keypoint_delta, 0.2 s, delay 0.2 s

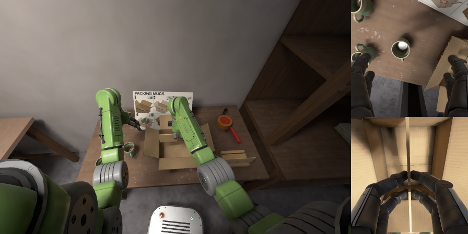R 15 692 405, 0 100 0, 6 0 -100, 0, tips 18 -8 146, 18 8 146, -18 8 147, -18 -7 146. L -278 650 409, 0 100 0, 95 0 33, 126, tips 18 74 147, 18 -74 147, -18 -74 147, -18 74 147. Base. Head 5 52. Camera 897, 0 79 61, 100 0 0

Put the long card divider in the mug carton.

R499518500501499500501499500t500508496i500487493m500486493r500513493 L500500500 B500500500 E500500
